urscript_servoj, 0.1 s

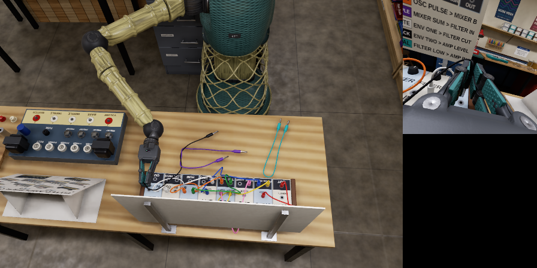R joints 98 54 68 100 -14 46 113, 987 -323 972, 100 1 0, 1 -100 -1, 12. Torso joints 529. Base. Camera 1381 21 2160, -46 -10 -88, -9 99 -7
servoj([1.7097, 0.9411, 1.1797, 1.7397, -0.2486, 0.8074, 1.9808])
rq_move(228)
set_torso([0.529])
set_base([0.000, 0.000, 0.0000])

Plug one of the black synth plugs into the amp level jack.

servoj([1.6975, 0.9369, 1.1801, 1.7355, -0.2611, 0.8126, 1.9907])
rq_move(254)
set_base([0.000, 0.000, 0.0003])
